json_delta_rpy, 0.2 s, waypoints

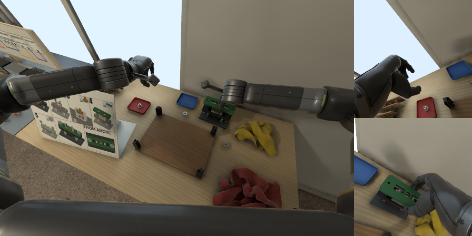R 495 -198 118, 4 0 -100, 90 -43 3, 48, tips 16 14 124, 24 77 125, 6 77 126, -10 43 56, -22 42 51. L 515 130 252, 36 -6 -93, -91 21 -36, 26, tips 15 -18 125, 15 -75 126, 6 -43 74, -10 -40 66, -21 -39 60. Base. Head 2 55. Camera 69 3 625, 56 2 -83, 4 -100 0

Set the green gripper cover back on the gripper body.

{"right": {"position": {"x": 0.0, "y": 0.1, "z": -2.8}, "grip": 0.34, "thumb": {"thumb_x": 0.6, "thumb_y": 15.0, "thumb_z": -2.0}, "index": {"index_x": -1.4, "index_y": -7.7, "index_z": -1.0}, "middle": {"middle_x": -0.3, "middle_y": -7.8, "middle_z": -2.2}, "ring": {"ring_x": -0.1, "ring_y": 0.2, "ring_z": -0.1}, "little": {"little_x": 0.3, "little_y": 0.0, "little_z": -0.1}}, "left": {"position": {"x": -0.1, "y": 0.1, "z": 0.1}, "thumb": {"thumb_x": 0.1, "thumb_y": 0.2, "thumb_z": 0.0}, "middle": {"middle_x": -0.3, "middle_y": 0.0, "middle_z": -0.6}, "ring": {"ring_x": -0.1, "ring_y": 0.0, "ring_z": -0.7}, "little": {"little_x": 0.2, "little_y": 0.0, "little_z": 0.1}}}
